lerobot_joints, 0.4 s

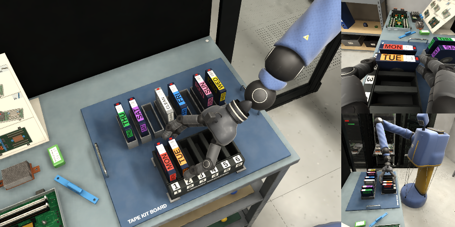R joints 113 -1 -123 108 -2 -17 -153, 643 439 102, 20 82 -54, 97 -23 0, 103, tips 0 -65 176, 15 61 178, -15 61 178. Torso joints 599. Base. Camera 322 666 900, 46 -30 -84, -60 -80 -4
{"j1.pos": 112.7, "j2.pos": -0.5, "j3.pos": -123.0, "j4.pos": 107.9, "j5.pos": -2.0, "j6.pos": -17.1, "j7.pos": -153.4, "grip.pos": 68, "thumb_x.pos": 0.0, "thumb_y.pos": -64.9, "thumb_z.pos": 176.2, "index_x.pos": 15.2, "index_y.pos": 60.6, "index_z.pos": 178.1, "middle_x.pos": -15.2, "middle_y.pos": 60.6, "middle_z.pos": 178.5, "t1.pos": 599.1, "forward.pos": 0.0, "left.pos": 0.0, "turn_left.pos": 0.0}

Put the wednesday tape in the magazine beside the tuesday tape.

{"j1.pos": 115.5, "j2.pos": 1.5, "j3.pos": -121.6, "j4.pos": 109.1, "j5.pos": -3.4, "j6.pos": -15.0, "j7.pos": -151.8, "grip.pos": 78, "thumb_x.pos": 0.0, "thumb_y.pos": -71.9, "thumb_z.pos": 177.3, "index_x.pos": 15.2, "index_y.pos": 70.1, "index_z.pos": 178.1, "middle_x.pos": -15.2, "middle_y.pos": 70.1, "middle_z.pos": 178.4, "t1.pos": 599.7, "forward.pos": 0.0, "left.pos": -0.1, "turn_left.pos": 0.0}
